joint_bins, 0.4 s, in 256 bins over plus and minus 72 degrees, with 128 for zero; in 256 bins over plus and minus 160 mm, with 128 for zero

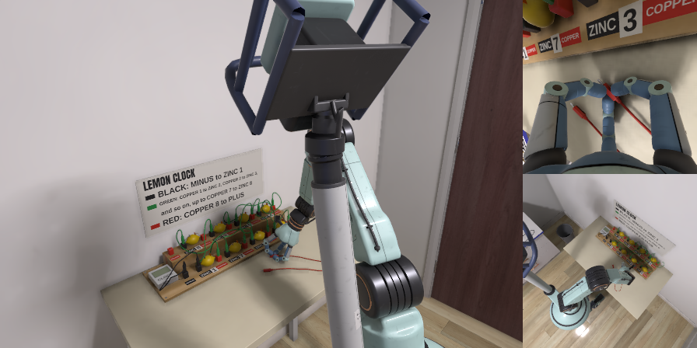R joints 27 26 116 65 41 48, 445 -97 4, 34 41 -84, -54 -65 -54, 10, tips 0 -14 130, 12 3 132, -11 3 132. Torso joints 195. Base. Camera -300 563 697, 72 -60 -34, -65 -76 -4

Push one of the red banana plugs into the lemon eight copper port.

128 125 128 125 129 132 0 128 129 128 124 126 125 131 126 125 128 128 128 128
